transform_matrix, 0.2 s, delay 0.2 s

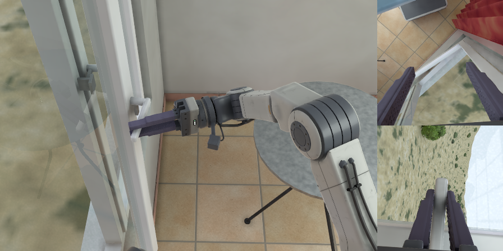R 848 -284 1344, 69 72 0, -1 1 100, 18. L 533 113 1482, 0 0 -100, 22 98 0, 80. Camera 427 197 2082, 33 -56 -76, -87 -49 -2
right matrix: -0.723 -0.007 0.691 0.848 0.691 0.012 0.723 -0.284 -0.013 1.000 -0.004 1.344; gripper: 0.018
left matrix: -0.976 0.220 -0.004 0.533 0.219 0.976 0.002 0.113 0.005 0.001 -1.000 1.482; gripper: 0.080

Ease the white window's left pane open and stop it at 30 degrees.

right matrix: -0.616 -0.004 0.787 0.753 0.787 0.013 0.616 -0.298 -0.012 1.000 -0.005 1.347; gripper: 0.000
left matrix: -0.976 0.220 -0.003 0.532 0.220 0.976 0.001 0.113 0.003 0.001 -1.000 1.482
